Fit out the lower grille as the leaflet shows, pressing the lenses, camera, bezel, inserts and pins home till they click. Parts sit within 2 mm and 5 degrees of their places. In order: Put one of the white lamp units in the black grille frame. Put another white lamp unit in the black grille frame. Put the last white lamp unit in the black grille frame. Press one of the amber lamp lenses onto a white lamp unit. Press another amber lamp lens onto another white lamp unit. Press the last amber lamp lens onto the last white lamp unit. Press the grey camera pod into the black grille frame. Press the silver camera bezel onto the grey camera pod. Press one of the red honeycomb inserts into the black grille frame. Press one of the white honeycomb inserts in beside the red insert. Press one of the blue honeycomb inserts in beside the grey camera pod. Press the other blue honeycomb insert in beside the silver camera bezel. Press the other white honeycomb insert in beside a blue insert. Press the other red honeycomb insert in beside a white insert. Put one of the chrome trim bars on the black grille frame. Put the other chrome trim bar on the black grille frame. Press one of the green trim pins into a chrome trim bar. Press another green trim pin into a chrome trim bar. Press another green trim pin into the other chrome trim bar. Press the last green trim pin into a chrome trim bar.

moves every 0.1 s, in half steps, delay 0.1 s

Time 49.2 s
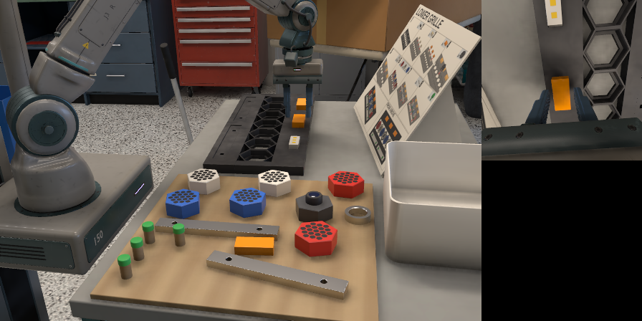C524 R529600539500600500401500517037e459503506

R476474403500498502533
R475488393
R476498390
R474500391500498500500
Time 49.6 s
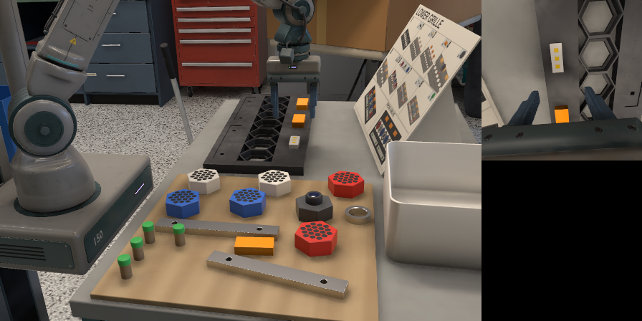C524 R524595519500600500401500516070e452495496

R474498391
R474498393
R476500392
R474500393
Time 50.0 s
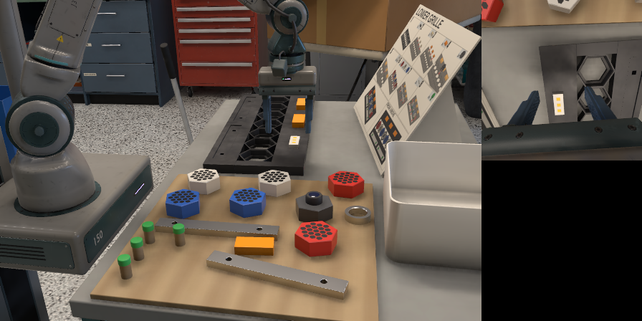C524 R519595496500600500401500515070e446490487

R474500393500498500500
R474500393
R475500393498498500500
R475500393
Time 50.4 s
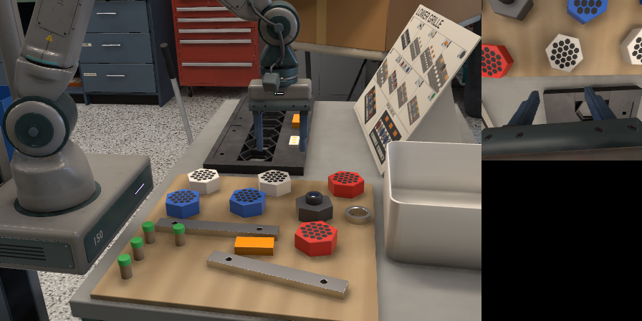C524 R514595473500600500401500514070e442488479

R475500393
R475500393500498502500
R475500393
R474500391
